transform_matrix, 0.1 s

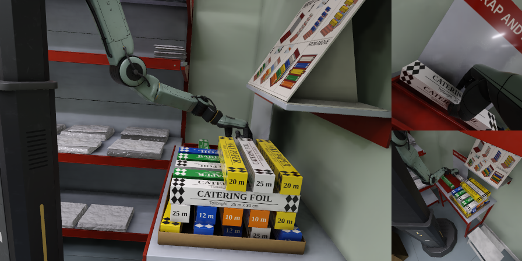R 660 -260 862, 23 -31 -92, 56 -73 39, 24, tips 20 28 149, 20 87 150, 8 54 76, -13 51 67. Base. Camera -382 -790 1210, 77 59 -25, 62 -78 7
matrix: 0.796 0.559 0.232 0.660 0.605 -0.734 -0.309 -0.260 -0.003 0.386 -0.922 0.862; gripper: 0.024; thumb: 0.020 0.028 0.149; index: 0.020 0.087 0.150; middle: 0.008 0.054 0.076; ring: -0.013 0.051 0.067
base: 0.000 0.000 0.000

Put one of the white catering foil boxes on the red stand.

matrix: 0.796 0.562 0.224 0.666 0.605 -0.733 -0.310 -0.264 -0.010 0.382 -0.924 0.856; gripper: 0.009; thumb: 0.021 0.044 0.145; index: 0.022 0.073 0.147
